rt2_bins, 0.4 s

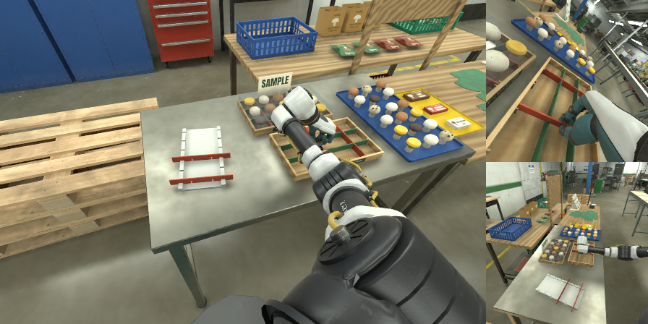R 339 -705 891, -4 -4 -100, -54 -84 5, 0, tips 14 37 125, 24 50 126, 6 53 125, -10 41 63, -22 39 57. Base. Head -43 46. Camera 61 -61 1471, 49 -47 -73, -68 -73 1

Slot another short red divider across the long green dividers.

0 127 128 116 128 128 128 255 128 128 128 128 128 128 128 128 128 128 128 128 128 128 128 128 128 128 128 128
